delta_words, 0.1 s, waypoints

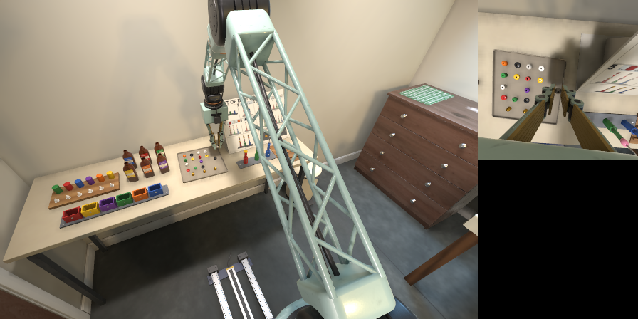R -123 714 926, -1 100 2, 94 0 34, 17. Camera 803, 0 67 74, 100 0 0

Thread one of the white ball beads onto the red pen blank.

R right 35 up 24 near 32 tipnear 1 close 4
